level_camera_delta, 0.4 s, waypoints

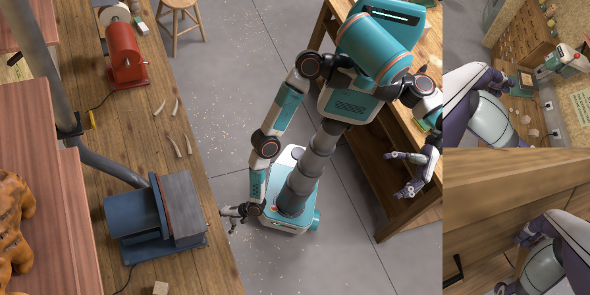R 151 1862 649, -21 86 -47, -83 9 55, 65, tips 15 7 122, 20 86 123, 4 88 123, -12 88 120, -27 89 104. L 559 1016 512, -94 32 -11, -24 -39 89, 93, tips 15 10 122, 21 -103 119, 4 -105 123, -13 -106 119, -28 -101 98. Camera 1897, 7 87 50, 100 -8 0

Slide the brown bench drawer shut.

R492500498500500501504t500500500i503509500m500500500r500500500l500499500 L499500499500500500500
